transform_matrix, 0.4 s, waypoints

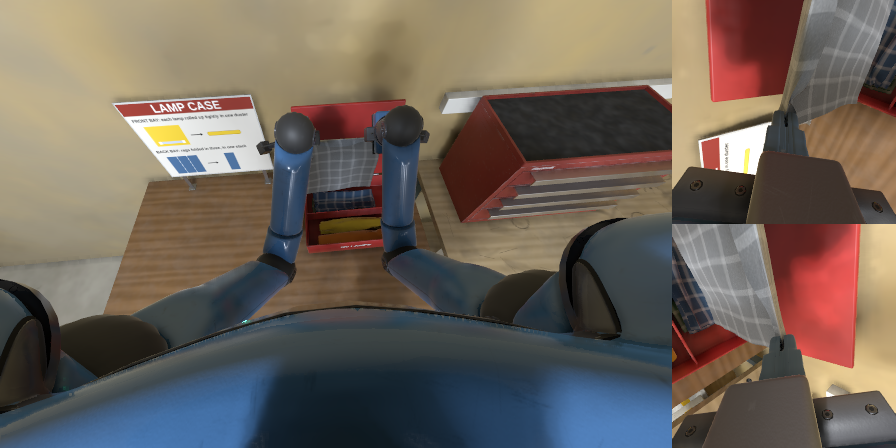R 600 -169 370, 69 1 -72, 72 0 69, 2. L 601 34 369, 69 -1 -73, -73 0 -69, 2. Base. Head -6 63. Camera 93 -6 834, 45 -5 -89, -10 -99 0
right matrix: -0.002 0.722 0.692 0.600 1.000 -0.003 0.005 -0.169 0.006 0.691 -0.722 0.370; gripper: 0.002
left matrix: -0.007 -0.726 0.687 0.601 -1.000 0.002 -0.008 0.034 0.004 -0.687 -0.726 0.369; gripper: 0.002
base: 0.000 0.000 0.000
head: -0.102 1.098

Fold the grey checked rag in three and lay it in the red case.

right matrix: 0.001 0.721 0.693 0.619 1.000 -0.002 0.000 -0.181 0.001 0.693 -0.721 0.365; gripper: 0.003
left matrix: 0.004 -0.726 0.688 0.621 -1.000 0.000 0.007 0.022 -0.005 -0.688 -0.726 0.365
base: 0.000 0.000 -0.001
